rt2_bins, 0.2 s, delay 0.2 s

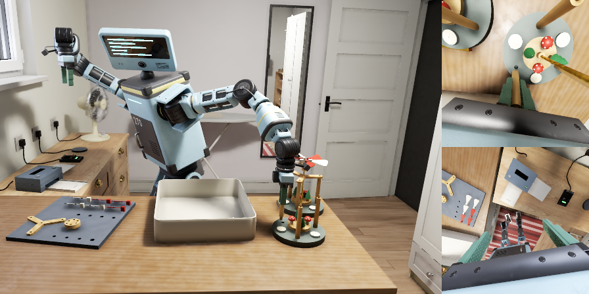R 412 -132 490, 0 0 -100, 0 -100 0, 110. L -127 778 114, 0 0 -100, 57 82 0, 14. Base. Camera 809 1664 666, -56 -78 -27, -82 58 3

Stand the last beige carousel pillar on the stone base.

0 128 128 128 128 128 128 0 126 129 125 128 128 128 255 128 128 128
